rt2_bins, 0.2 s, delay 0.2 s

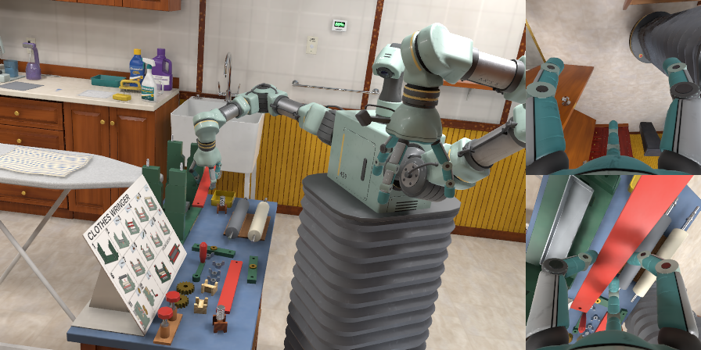R 354 -518 178, -16 -25 -95, -88 47 2, 46, tips 0 -34 147, 25 16 146, -25 16 146. L 271 408 528, 0 0 -100, 0 -100 0, 142, tips 0 82 147, 71 -41 147, -71 -41 147. Base. Camera 848 1089 840, -38 -86 -35, -93 37 9

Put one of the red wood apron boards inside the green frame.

0 157 113 127 127 126 130 199 128 128 128 128 128 128 128 128 128 128 128 128 128 128 128 0 128 128 128 128 128 128 128 128 128 128 128 128
